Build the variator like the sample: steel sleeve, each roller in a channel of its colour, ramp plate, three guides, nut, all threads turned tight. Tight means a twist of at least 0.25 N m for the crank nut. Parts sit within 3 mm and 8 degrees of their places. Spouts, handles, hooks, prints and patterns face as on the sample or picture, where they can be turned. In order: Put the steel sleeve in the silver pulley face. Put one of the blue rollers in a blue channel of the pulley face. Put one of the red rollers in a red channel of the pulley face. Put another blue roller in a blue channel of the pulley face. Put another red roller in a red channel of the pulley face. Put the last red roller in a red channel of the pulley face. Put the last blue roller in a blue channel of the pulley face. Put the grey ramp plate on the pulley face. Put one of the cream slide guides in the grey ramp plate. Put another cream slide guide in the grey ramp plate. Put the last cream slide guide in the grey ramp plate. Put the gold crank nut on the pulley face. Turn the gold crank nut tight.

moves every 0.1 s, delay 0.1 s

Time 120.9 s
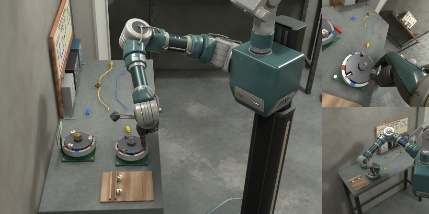C534 R490753570501600502498498600003t515533624i516559626m507545563r490543556l478542551e484674616

Rt502510497i501490496
Rt500504499i500496499
Rt500499500i500501500
R501500500
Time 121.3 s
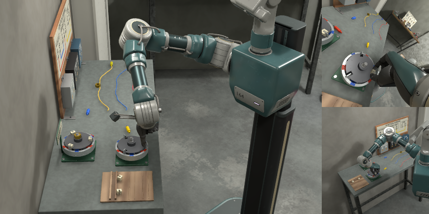C534 R490753570502600502498498600004t515533624i516560626m507545563r490543556l478542551e484674616

Rt500498500i500502500
Rt500497500i500502500
Rt500496500i500504500
Rt500496500
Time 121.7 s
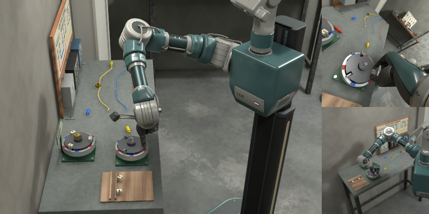C534 R490753570502600502498498600008t515530624i516562626m507545563r490543556l478542551e484674616

Rt500496500
Ri499502500
R502499500
R502494500
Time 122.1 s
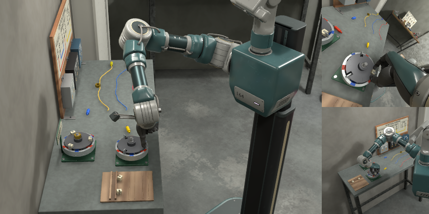C534 R490753570502600502498498600012t515528624i516565626m507545563r490543556l478542551e484674616

R501488499500499500500t500499501i499501500m500499508r500498507l501498506
R498482490500494500500t500502500i500497499m499499511r500498510l501497509
R494480479500487500500t501507499i501492498m499500508r500499507l500498506
R491488471500477500500t500501500i500499500m500500502r500500502
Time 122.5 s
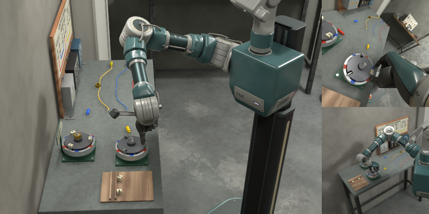C534 R489748568502600502491498600011t515528624i515564625m506543571r490540564l479539558e484672616

R489499467499469501500i500503501m500500502r500500502l500500501
R488506466499465501500
R488508466499465501500e506501482
R489510466499465500500e506500485
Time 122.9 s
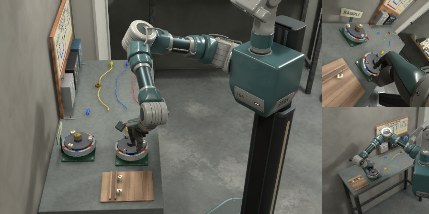C534 R484747553501600502448499585011t515528624i516565626m506543574r490540566l479539559e487672607

R489510467499464500500
R488509467499464500500
R488509467498464500500
R488509466498464500500
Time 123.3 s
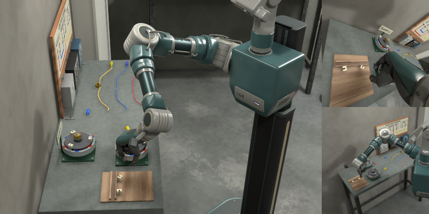C534 R477752537501600501409500541011t515528624i516565626m506543574r490540566l479539559e489673602

R488509467499465500500
R489508470499471501500
R491508473499479501500
R494506480499488500500
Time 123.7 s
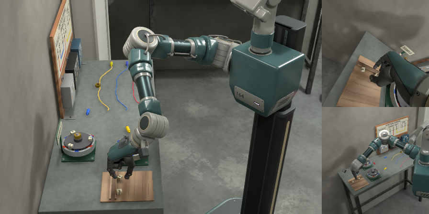C534 R472755525500600501400500503011t515528624i516565626m506543574r490540566l479539559e489675601

R497504487
R499501494499499500500
R500500498
hold
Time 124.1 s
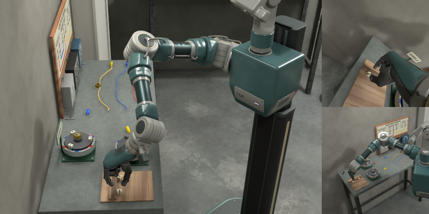C534 R471756520500600500400500496011t515528624i516565626m506543574r490540566l479539559e489678599

hold
R504504500499491508500
R506510500498483515500
R507513500497484514500
R504514500498489509500t500503500i500497500
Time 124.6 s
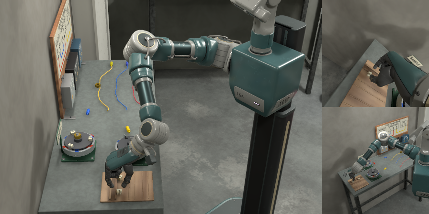C534 R471759520487599497403487480011t515528624i516565626m506543574r490540566l479539559e489677599

R502511500499494505500t500505500i500494500
R502506500
Rt500499500i500494500
Ri501494500
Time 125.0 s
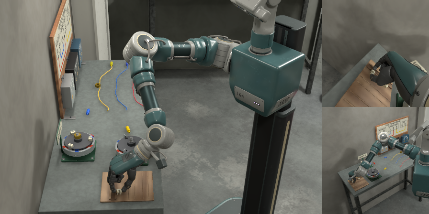C534 R472763520481598495406480473006t515531624i516561626m506543574r490540566l479539559e489679599

Rt500503499i500496498r500500499
R501500500t501510498i501493497m500500498r500500498l500501499
R502499500t502515496i502490496m500500497r500500497l501500497
R501492500t501514496i502489496m500500497r500500497l501501497
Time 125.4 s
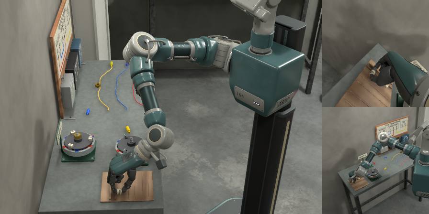C534 R472763520481598495406480473005t515531624i516558625m506543574r490540566l479539559e489679599

R501484503500501500500i502488496m500500497r500500497
R502476515500508498500m500500497r500500497l500500498
R503472529499516496500m500500497r500500497l500500498e499480517
R503474543498523494500m500500497r500500497l500500498
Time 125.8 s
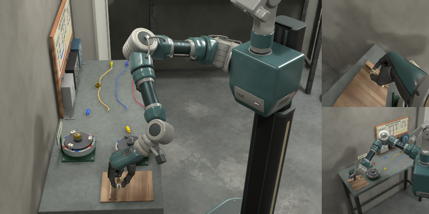C534 R472756524483598496403483481003t515532624i516558625m506544569r490540561l479540555e488673604

R504480552498529492500
R504485556497531491500m500500497r500501497l500501498
R504487555497530492500
R504489547497525494500m500500497l500501498
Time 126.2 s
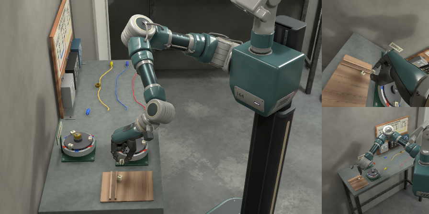C534 R473748546493600496403494522004t515532624i516558625m506544566r490541558l479540553e485668619

R504493537498518496500t502512497r499501498
R503501523499511498500
R502507511m500501498r500501499l500501499
R501506504
